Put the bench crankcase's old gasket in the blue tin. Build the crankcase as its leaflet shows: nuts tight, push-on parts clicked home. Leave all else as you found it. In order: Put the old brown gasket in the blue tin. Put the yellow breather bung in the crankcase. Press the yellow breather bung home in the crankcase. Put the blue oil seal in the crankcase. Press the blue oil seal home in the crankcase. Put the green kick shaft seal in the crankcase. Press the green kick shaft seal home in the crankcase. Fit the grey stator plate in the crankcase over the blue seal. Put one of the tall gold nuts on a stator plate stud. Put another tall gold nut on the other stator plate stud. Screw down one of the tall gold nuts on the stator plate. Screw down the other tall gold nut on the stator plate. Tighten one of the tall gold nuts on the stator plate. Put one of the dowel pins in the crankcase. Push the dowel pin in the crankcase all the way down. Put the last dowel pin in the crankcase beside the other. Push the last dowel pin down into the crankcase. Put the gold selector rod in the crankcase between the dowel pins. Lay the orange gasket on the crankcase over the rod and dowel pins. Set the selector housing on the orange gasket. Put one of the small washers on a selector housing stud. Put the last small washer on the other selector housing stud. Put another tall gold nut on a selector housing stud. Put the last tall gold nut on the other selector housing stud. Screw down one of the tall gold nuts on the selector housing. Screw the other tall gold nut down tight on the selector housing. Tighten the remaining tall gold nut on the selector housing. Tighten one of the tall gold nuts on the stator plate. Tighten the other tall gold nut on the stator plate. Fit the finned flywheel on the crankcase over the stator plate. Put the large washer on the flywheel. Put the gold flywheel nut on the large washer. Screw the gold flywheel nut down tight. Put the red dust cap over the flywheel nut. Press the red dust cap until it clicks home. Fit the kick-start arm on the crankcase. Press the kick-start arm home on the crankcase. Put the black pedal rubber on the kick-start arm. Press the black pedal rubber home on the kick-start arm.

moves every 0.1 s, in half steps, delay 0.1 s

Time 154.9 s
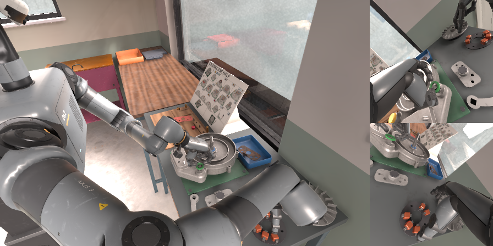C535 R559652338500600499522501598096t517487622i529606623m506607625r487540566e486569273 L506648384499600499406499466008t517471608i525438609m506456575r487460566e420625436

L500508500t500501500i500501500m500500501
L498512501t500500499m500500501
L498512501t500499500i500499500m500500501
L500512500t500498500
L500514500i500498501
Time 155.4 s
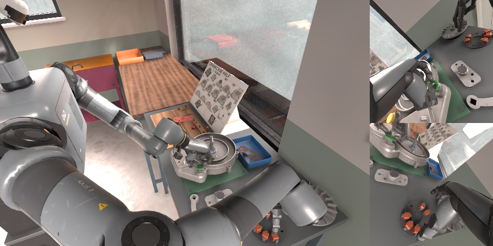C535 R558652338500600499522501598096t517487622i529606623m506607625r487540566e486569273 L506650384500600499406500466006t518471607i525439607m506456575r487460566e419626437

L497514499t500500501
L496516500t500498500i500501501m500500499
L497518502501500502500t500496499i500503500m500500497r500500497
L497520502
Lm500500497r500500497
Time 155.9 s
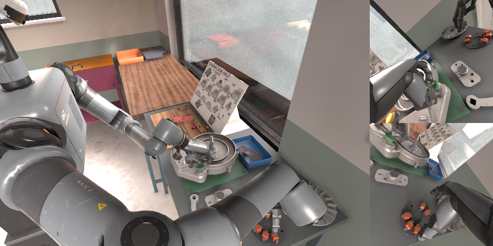C535 R558652338500600499522501598096t517487622i529606623m506607625r487540566e486569273 L505650384501600499406501466005t517469606i525439607m506456573r487460564e418626437

L497516502m500500497r500500497
hold
L497514502m500500497r500500497
hold
Lm500500497r500500497
hold
Lm500500497r500499498
hold
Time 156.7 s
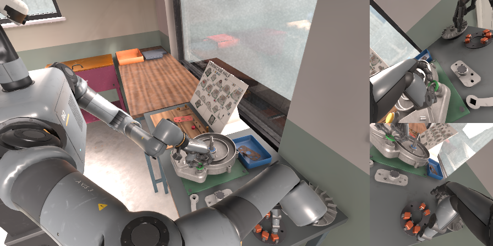C535 R558652338500600499522501598096t517487622i529606623m506607625r487540566e486569273 L505650384501600499406500466003t518467606i525439607m506456566r487459558e418626437

Li500503500m500500497r500499499
Lt500499501m500499498r500499499
L497522502r500498499
L495530503t500500501i500502501r500499500
L495538503i500501501m500500501r500500501
L496544505m500501502
L496542505r500501502
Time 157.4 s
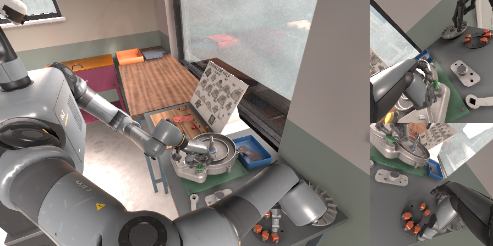C535 R558651337500600499522501598096t517487622i529606623m506607625r487540566e486569273 L505651383501600499406501466001t518466604i525441606m506455564r487458558e417626437

L497542507t500502503m500500502
L497546507t500501503i500501502
L495548508t500500503
L495550508
L495552508
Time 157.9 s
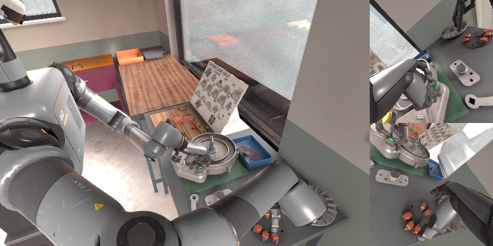C535 R558651337500600499522501598096t517487622i529606623m506607625r487540566e486569273 L505652383503600499406502466002t518466603i525440605m506455567r487459559e417627437

L494550509
L494546509
hold
L495544508
hold
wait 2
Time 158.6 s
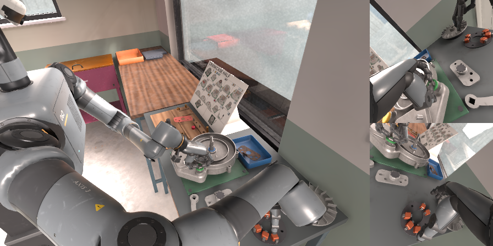C535 R558651337500600499522501598096t517487622i529606623m506607625r487540566e486569273 L505652383503600499406502466002t518466603i525440605m506455567r487459559e417627437

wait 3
L495546510
L495548510
L496550512
L496548512
hold
L496546512
L496544512
hold
hold
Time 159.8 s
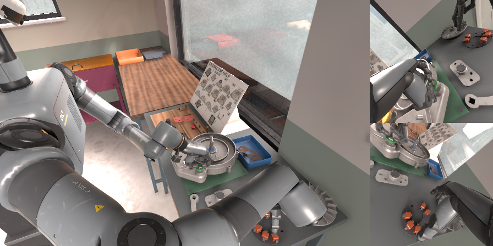C535 R558651337500600499522501598096t517487622i529606623m506607625r487540566e486569273 L505652383503600499406502467002t518466603i525440605m506455567r487459559e417627437

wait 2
L496534512t500500503i500502502
L496520512t500500501i500501501
L496504512t500501500i500500499
L495486510i500499500
L497474507t499502500i500498500
L498472501t499505502i500496502m500501503r500501503
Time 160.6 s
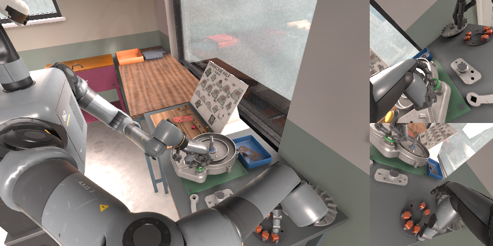C535 R559652338500600499522501598096t517487622i529606623m506607625r487540566e486569273 L504650385500600500406499466002t518467603i525440605m506455567r487459559e417627437

L498486497t499506503i500495503m500501505r500501505
Lt499506503m500500506r500501505
Li500497502m500500505r500500504
R500500500 Lt500502502r500500503
R498500501 Lm500500502
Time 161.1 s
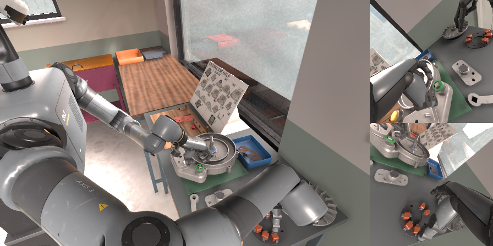C535 R559652338500600499522501598096t517487622i529606623m506607625r487540566e486569273 L504647385500600500406500466012t517474606i526434608m506456573r487460565e418626437

R498500501 Li500499501
L500500500
hold
hold
hold
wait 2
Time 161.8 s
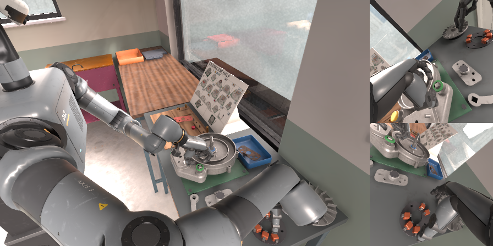C535 R559652338500600499522501598096t517487622i529606623m506607625r487540566e485569273 L504647385500600500406500466013t517474608i526433609m506456575r487460566e418626437

hold
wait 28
L502506496t500498500i500503500
L505512492i500502499
L503514493t501496499i500504498m500500497r500500498
L501514497t500501500i500501500m500500501r500500501
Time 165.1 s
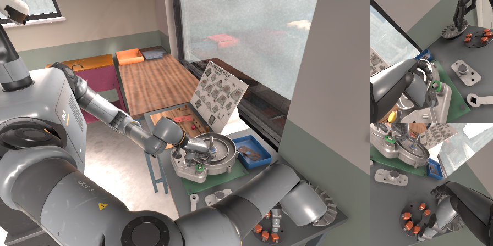C535 R559652338500600499522501598096t517487622i529606623m506607625r487540566e486569273 L505649384499600500406499466010t517472608i526435608m506456574r487460566e418626436

Lt500499499i500502499m500500499r500500499
Lt500497499i500503499m500500497r500500497
Lt500501500i500500501m500500501r500500501
Lt500500501
hold
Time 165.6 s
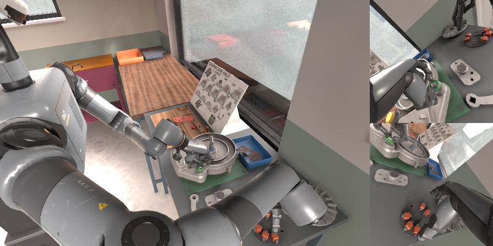C535 R559652338500600499522501598096t517487622i529606623m506607625r487540566e486569273 L505651384500600500406500466008t517471607i525437609m506456574r487460566e418627436

Li500499500r500500501
L500506500
L500516500
L498520501
hold
Lt500501501
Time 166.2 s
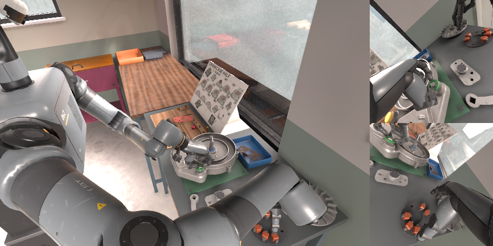C535 R558651338500600499522501598096t517487622i529606623m506607625r487540566e486569273 L505651384501600499406500466008t517471606i526436608m506456575r487460567e417627436

L501516502i500500501
Lt500498500i500502500m500500499r500500499
Lt501496500i500503500m500500497r500500497
hold
Lm500500497r500500497
Lm500500497r500500497
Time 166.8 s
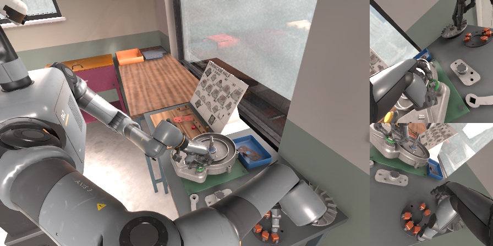C535 R558652338500600499522501598096t517487622i529606623m506607625r487540566e486569273 L505651384501600499406500466008t517471606i526436608m506456572r487460564e417627436

hold
Lm500500497r500500497
L499522503
L499532503t500497500m500500497r500500497
L499540503
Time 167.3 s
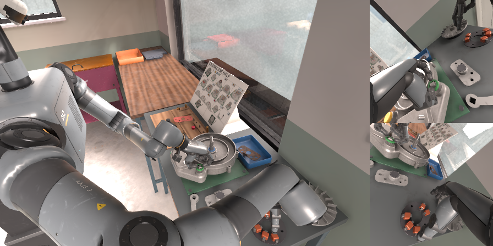C535 R558651338500600499522501598096t517487622i529606623m506607625r487540566e486569273 L505652384501600499406501466007t517470605i526437607m506456568r487460560e417627436

L499544503m500500497r500499497
L499544503
L500542504m500500497
L499540506m500499498r500499499
L499540506
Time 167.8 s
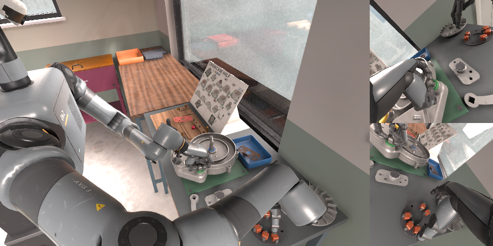C535 R558651337500600499522501598096t517487622i529606623m506607625r487540566e486569273 L505655383502600499406501467006t517469604i525438606m506456564r487459557e416628436

L500540507
hold
L500540507
L499542506
hold
Li500501502m500500502r500500501
hold
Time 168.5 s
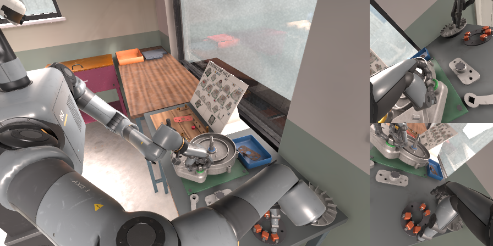C535 R558651337500600499522501598096t517487622i529606623m506607625r487540566e486569273 L505655384502600499406502467006t517469604i525438606m506455564r487458557e416628436

hold
hold
L500532507m500501501r500500501
L500522507t501501503i500500502m500501502r500501502
L500506507t500504503i500497503m500501505r500501505
L499490506t500507503i500494503m500500506r500501505
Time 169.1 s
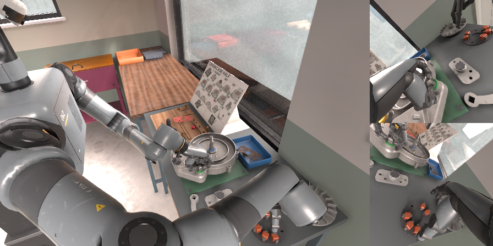C535 R558652337500600499522501598096t517487622i529606623m506607625r487540566e485569273 L505655384500600499406500467005t518469605i525438606m506456568r487459560e416628436

L500476504t500508503i501493503m500500506r500500506
L498464501t500505501m500500505r500501505
L499468498
L499480498
L500490500
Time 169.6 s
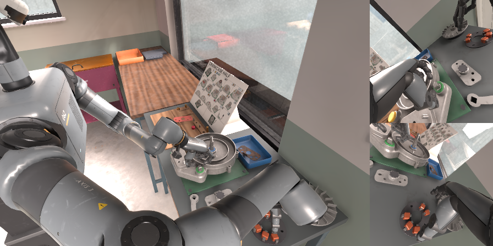C535 R558651338500600499522501598096t517487622i529606623m506607625r487540566e486569273 L505648384500600500406500466016t517476608i526431609m506456575r487460567e418627435

hold
hold
hold
hold
hold
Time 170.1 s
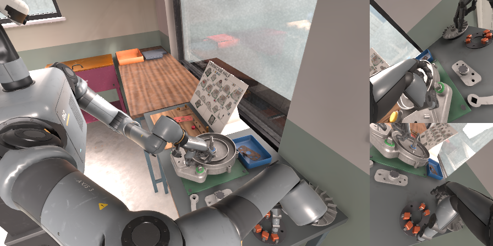C535 R558652338500600499522501598096t517487622i529606623m506607625r487540566e486569273 L505648384500600500406500466016t517476608i526431609m506456575r487460567e418627435

hold
L500500500
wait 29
R500512500 L496500512i500501500
R500528500 L489500528500502500500t500497500i500503499m500500499r500500499
R498540501 L483500545500504500500t500498500i500503500m500500501r500499500
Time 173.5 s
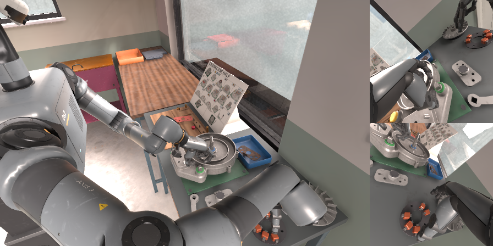C535 R559654337500600499522501598096t517487622i529606623m506607625r487540566e486570274 L504648386500600500406500466016t517476608i526431609m506456575r487460567e416627437

R498546501502502499500 L477500561500504500500i500502499m500500499e464498548
R497540499 L470500577500506500500t500497499i500503499m500500498r500500498e452496560
R499528498501500497500 L466500589500506500500t500501500i500501500m500499500r500501500e440494563
R500518500 L463500596500506500500t500499499i500502499m500500499r500500499
R498510501 L461500597500506500500t500501501i500499501m500500502r500500501
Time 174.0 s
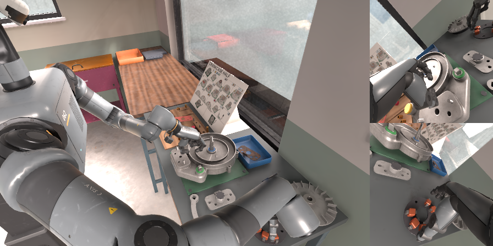C535 R559664337501600500522500597096t517487622i529606623m506607625r487540566e486576276 L496648406500600500404500471011t517473607i526435608m506456574r487460566e401626453

L462500598500506500500
R499502498 L462500598501508502500m500500501r500500501
L462500598501508502500i500499500e426462552
R500500500 L464500597500506500500e426456548
L464500597500506500500
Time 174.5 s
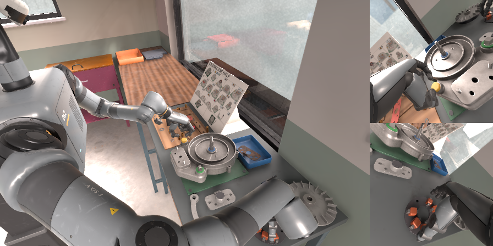C535 R558665337501600500522500598096t517487622i529606623m506607625r487540566e486576276 L486648433499600499403499478012t517474608i526434609m506456575r487460566e379617467

L462500598500506500500
L462500598502506499500
L462500598502506499500
L463500596501506502500
L464500597501508502500
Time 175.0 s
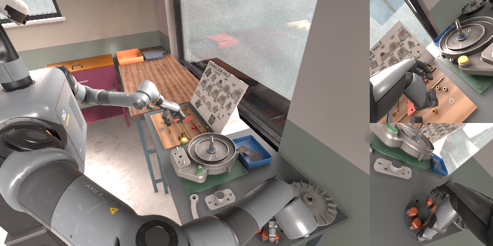C535 R558665338501600500522500598096t517487622i529606623m506607625r487540566e486576276 L475648461500600500401500484012t517474608i526434609m506456575r487460567e361604474

L464500595500508500500
L466500589500506500500
L472500573500504500500
L479504557
L486510539501502502500
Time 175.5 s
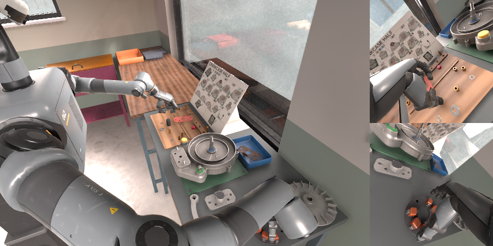C535 R558665338501600500522500597096t517487622i529606623m506607625r487540566e486576276 L466648484500600499401499489012t517474608i526434609m506456575r487460567e353592477

L492516521
L495516508
L498514501
hold
hold
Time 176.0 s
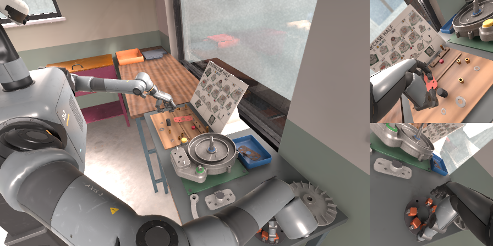C535 R558665338501600500522500597096t517487622i529606623m506607625r487540566e486576276 L464652488499600500401499490012t517474608i526434609m506456575r487460567e352593476

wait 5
R500502500
R500512500500502500500
R500522500
R500526500
R501524502
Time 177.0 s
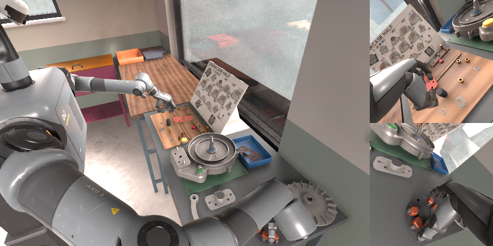C535 R558668338501600500523500597096t517487622i529606623m506607625r487540566e486578277 L465652488499600500401499490012t517474608i526434609m506456575r487460567e352593476

R502518499
R500510500
R499504498
hold
hold
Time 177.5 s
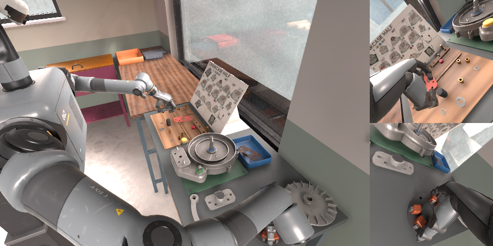C535 R558671338501600500523500597096t517487622i529607623m506607625r487540566e487580278 L464652488499600500401499490012t517474608i526434609m506456575r487460567e352593476

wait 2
Rt500510502m500497500
Rt500512502m500495500
Rt499511502
Rt500503501m500495500
Rt501516502i499492503m500493501r500500499
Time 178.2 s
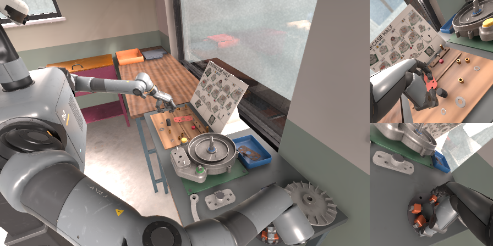C535 R559671337501600500523500597092t516497623i529607623m506603625r487540566e486580278 L465652488499600500401499490012t517474608i526434609m506456575r487460567e352593476

Rt502531500i499484504m500486501r500500497
Rt503545496i498478505m500480500
Ri499480504r500500497
Rt503542494i498478504m500479499r500500497
Ri498478504
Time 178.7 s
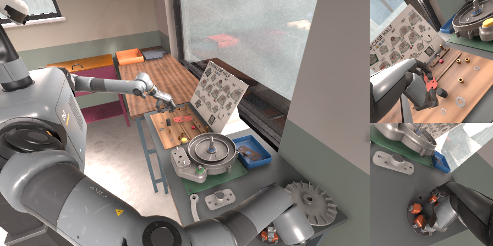C535 R559671337501600500523500597082t516504624i529604624m506601625r487540563e486580278 L465652488499600500401499490012t517474608i526434609m506456575r487460567e352593476

Rr500500497
hold
Rr500500497
hold
R500494500
R500486500r500501499e503484498
R501478502
